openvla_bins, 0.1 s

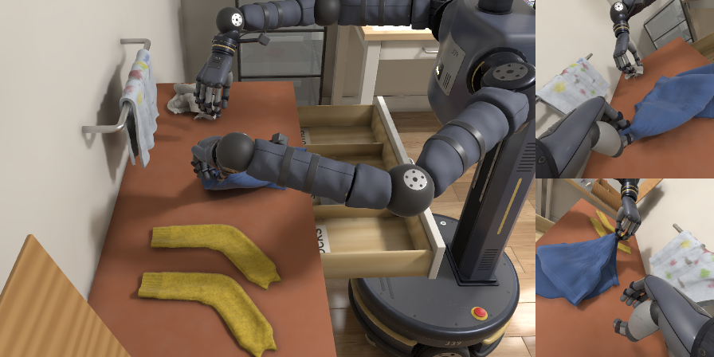R -124 -184 1334, -3 82 57, -34 53 -77, 33, tips 15 23 124, 21 72 126, 4 71 125, -12 73 122, -27 75 109. L -108 -12 1125, -11 60 79, 42 75 -51, 0, tips 15 -35 124, 22 -49 125, 3 -47 126, -13 -47 122, -28 -49 110. Base. Camera 1550, 0 -77 -63

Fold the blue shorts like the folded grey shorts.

123 138 119 126 128 130 94 128 128 128 128 128 128 128 128 128 128 128 128 128 128 128 128 128 128 128 128 128 0 128 128 128 128 128 128 128 128 128 128 128 128 128 128 128 128 128 128
